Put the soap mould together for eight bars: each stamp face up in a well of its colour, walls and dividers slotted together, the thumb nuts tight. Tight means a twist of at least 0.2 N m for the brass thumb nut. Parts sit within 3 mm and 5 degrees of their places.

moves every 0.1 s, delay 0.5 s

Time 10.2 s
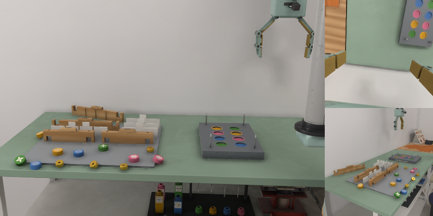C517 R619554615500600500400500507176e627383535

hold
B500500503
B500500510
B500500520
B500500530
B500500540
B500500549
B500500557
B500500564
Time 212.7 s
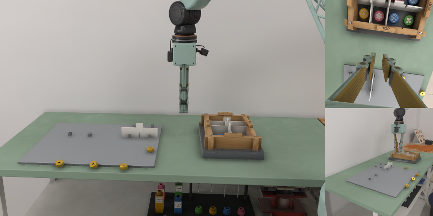C517 R513594577501600500494500400022e572432510

R456515506
R468518505
R479520502
R489517501
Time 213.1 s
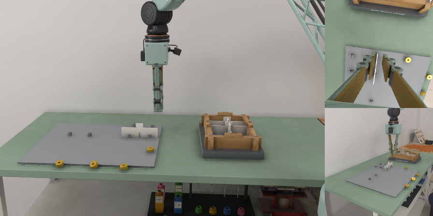C517 R489594580502600500493500400022e558440514

R496512501
hold
R500502500
hold
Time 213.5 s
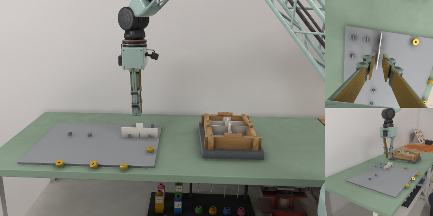C517 R470599582502600499493500400022e544450519

hold
R500504500
R500509500500501500500
R500515500
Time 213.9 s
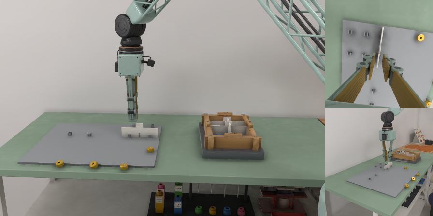C517 R467605582500600500493500400022e542453520

R500519499
R500520499501500500500
R500518500
R500512500
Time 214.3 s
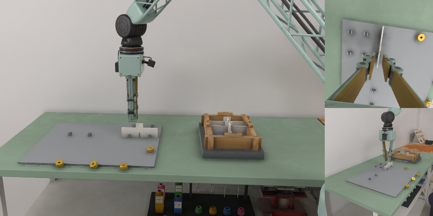C517 R467605582500600500493500400022e542453520

R500508500
hold
hold
hold
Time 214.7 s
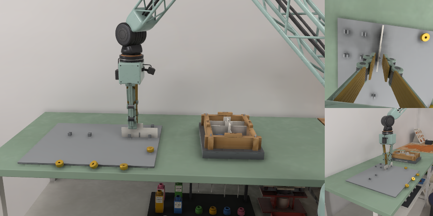C517 R467613582500600500492500400022e539456522

R500500500500500500478
hold
hold
hold
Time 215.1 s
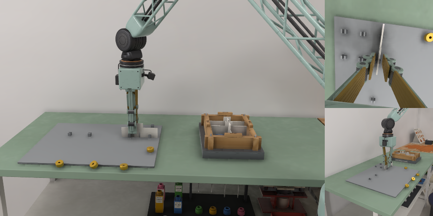C517 R467617582500600501492501400022e538457523

hold
hold
hold
hold
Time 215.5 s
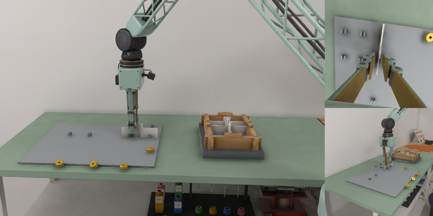C517 R467617582500600501492501400020e538457523

R500495500
R500489500
R501480500
R502474500
R506465498
R512460497
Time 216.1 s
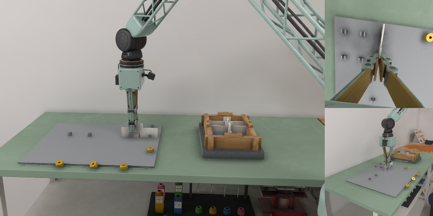C517 R467617582500600501492501400003e538457523

R522463494
R531470492
R540478489
R546485487
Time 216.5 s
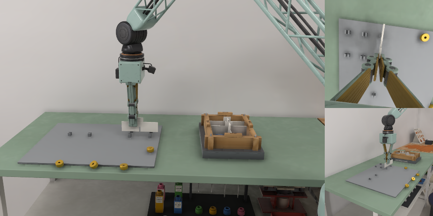C517 R468609582499600501492501400003e541454520

R549493486
R550497485498499498500
R551499485
R551500486
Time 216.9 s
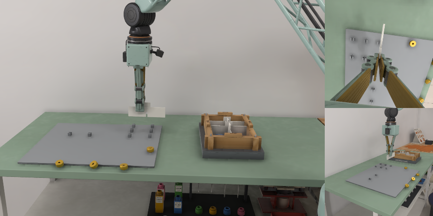C517 R477593579499600502493502400003e552443514

R551500485
R551500485
R551500485
R551501486
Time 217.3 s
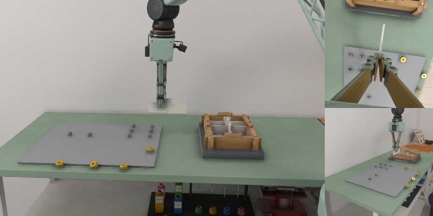C517 R497589573498600501493501400003e567433507

R550503486
R548505486
R542507488
R534511490
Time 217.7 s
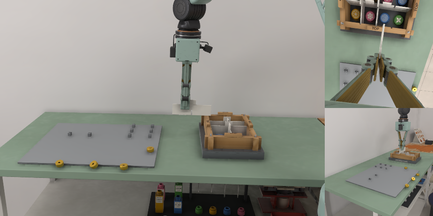C517 R520589567498600501493501400003e580425501

R522516494
R512518497
R504515499
R501510499
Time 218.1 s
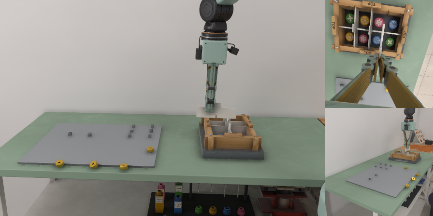C517 R541590561498600501493501400003e592420495

R500505500
R500502500
hold
hold
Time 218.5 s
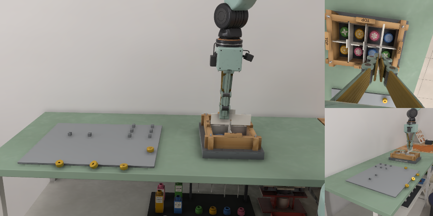C517 R552596558499600500493500400003e595420497

hold
R499501500
R499502499500499501500
R499503499
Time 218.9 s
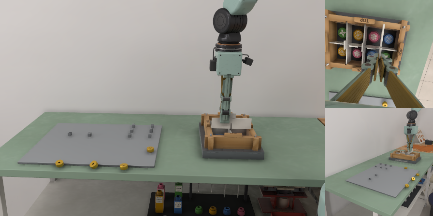C517 R552599558500600500493500400003e593421499

R500504500
R500505501
R500505500
R500505500
R500505500
R500505500
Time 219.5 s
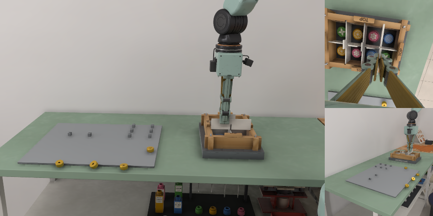C517 R552600558499600500494500400003e593421499

R500505500
R500505500
R500505500
R500505500
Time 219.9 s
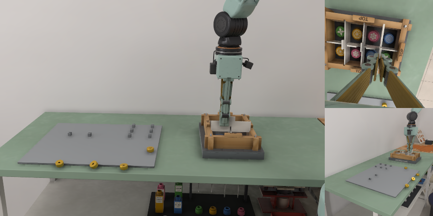C517 R552602558499600500494500400003e592422501

R500505500
R500505500
R500505500
R500505500
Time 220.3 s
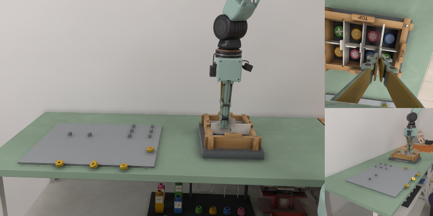C517 R552604558499600500494500400003e591423502

R500505500
R500505500
R500505500
R500505500
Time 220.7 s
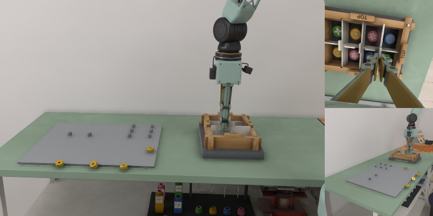C517 R552607558499600500494500400003e589424504

R500505500
R500505500
R500505500
hold
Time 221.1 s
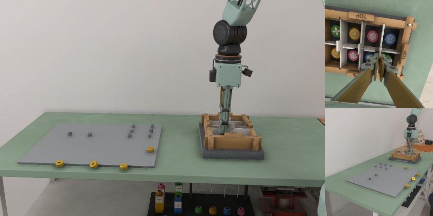C517 R552609558499600500494500400003e588425506

R500500500
hold
hold
hold
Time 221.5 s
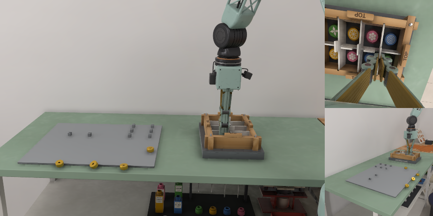C517 R552611558499600500494500400003e587426507

hold
hold
R500500500500500500510
R500500500500500500508
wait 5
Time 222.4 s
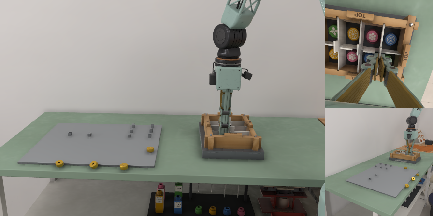C517 R552611558499600500494500400003e587426507

hold
R500495500
R500489500
R500481500
R499476500
R497474499
R492477498499498500528
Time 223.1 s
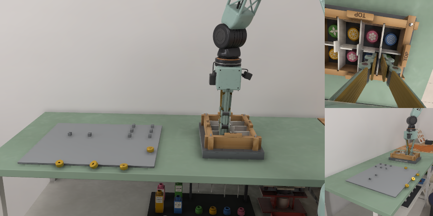C517 R552611558499600500494500400014e587426507

R479483496499495499500
R466488494500491499500
R458493493500486500500
R455496492499483500500
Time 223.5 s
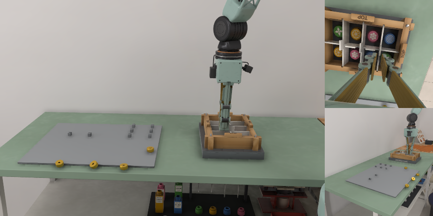C517 R552604558499600501494500400014e591422502

R453499492499482501500
R452500491499483501500
R454500491499483501500
R453501492499482502500
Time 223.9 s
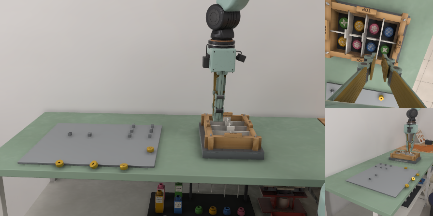C517 R543595556500600501502501400024e590421496

R453503492499482502500
R453506492500482502500
R455511492500482502500
R459515492499483502500
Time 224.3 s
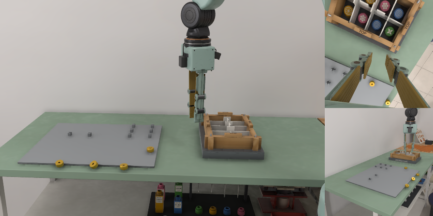C517 R523594553501600500527500404042e580423495

R465523493499486502500
R473528495500488502500
R483528497500493502500
R491525499500497503500
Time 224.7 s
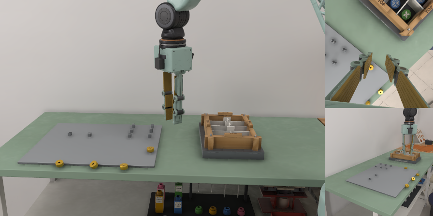C517 R503595549502600501552499415042e568428496

R497518500
R500512500
R500505500500500501500
hold
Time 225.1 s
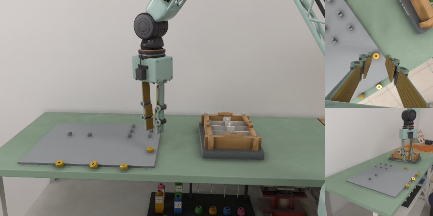C517 R487604546502600500570499429042e554435499

hold
hold
R500505500
R500510500
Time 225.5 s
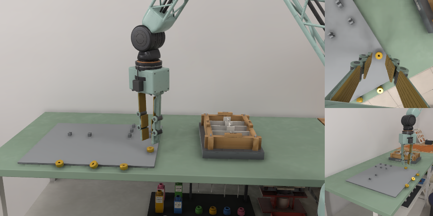C517 R485612546501600500572500431042e549439502

R500516500
R501518500
R500515500
R500509500
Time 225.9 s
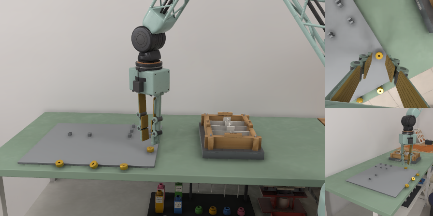C517 R485612546500600500572500431042e549439502

R500504500
R500502500
hold
R500500500500500500460
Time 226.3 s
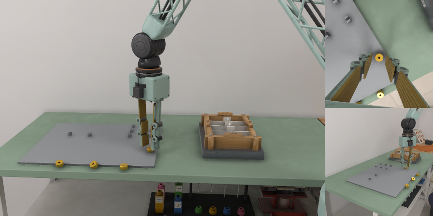C517 R485618546500600500572500431042e546442504

R500500500500500500460
R500500500500500500460
R500500500500500500464
hold
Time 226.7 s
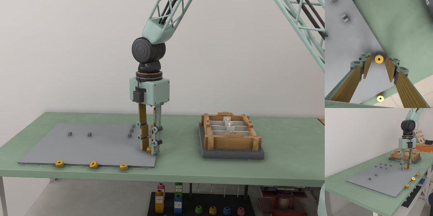C517 R485621546500600500572500431042e545443505

hold
hold
hold
hold
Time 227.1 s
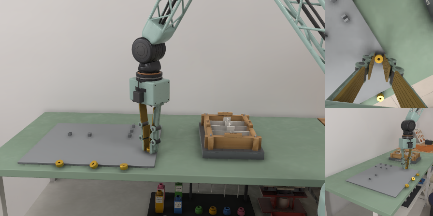C517 R485621546500600500572500431025e545443505

hold
R500495500
R500488500
R501479500500499500500
R502472502500498500500
R506465506499494500500
R511461510499490500500
R517464517499487499500
R521471523500485499500
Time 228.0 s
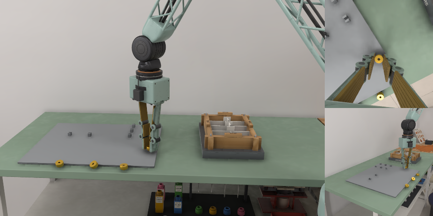C517 R485619546500600500572500431025e546442504

R527480529500484499500
R533485532500483499500
R535493535501483499500
R536498536501483499500
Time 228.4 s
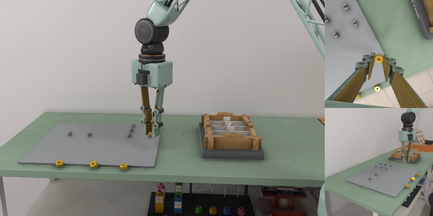C517 R488604548499600500578501437025e556435500

R536500536501482498500
R536499536501482498500
R536500536502483499500
R536501536502483499500
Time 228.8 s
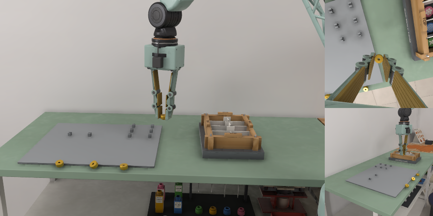C517 R499594560499600499591501459025e566431502

R536502536502482499500
R535503536502483498500
R534505534501487498500
R530509530501491499500
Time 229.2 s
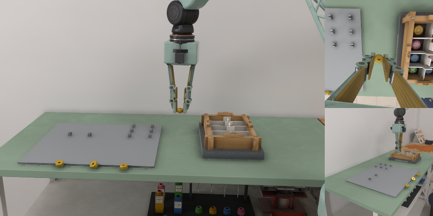C517 R515593576499600498599501485025e574431510

R523512523502495499500
R515515515502498499500
R507514508
R501510503
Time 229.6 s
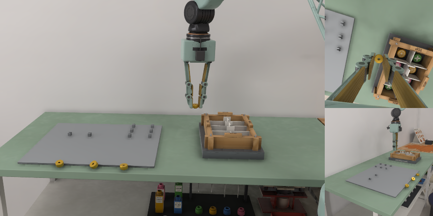C517 R530594591499600499599501511025e581432518

R499504500
hold
hold
hold
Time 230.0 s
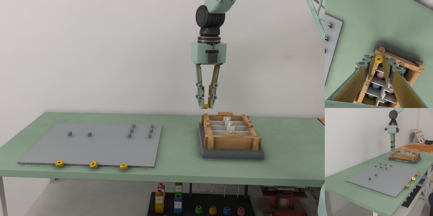C517 R541598602499600499598501521025e584435526

R500501499
R499501498
R499502498
R500504499
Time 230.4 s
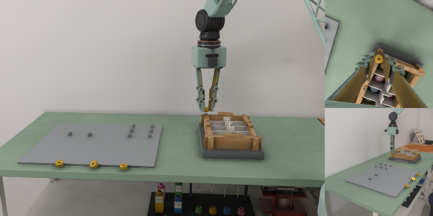C517 R541601603500600500598500521025e583436527

R500506500
R500506500
R500504500
R500500500
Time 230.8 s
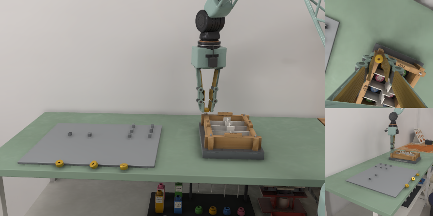C517 R541601602500600500598500521025e583436527

hold
hold
hold
hold
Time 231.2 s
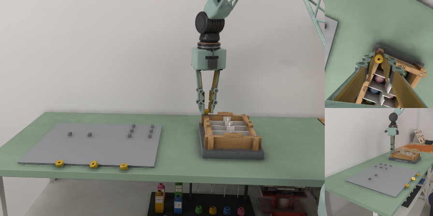C517 R541603602500600500598500521025e583437528

hold
hold
R500501499500507500500
R500502499500518500500
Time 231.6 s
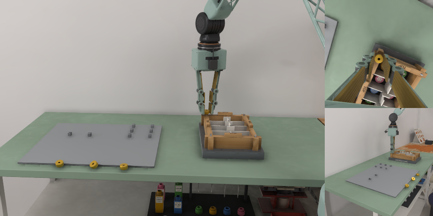C517 R541603602500600500598500521024e583437528

R499503500500525500500
R499503500500527500500
R500502500500528500500
R499503500500527500500
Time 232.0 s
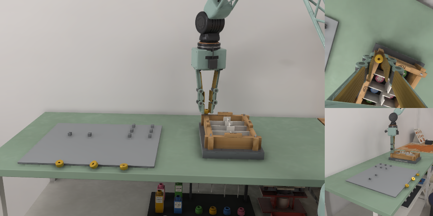C517 R541603602500600500598500519024e583437528

R500503500500527500500
R500503500500527500500
R500504499500527500500
R500503499500527500500
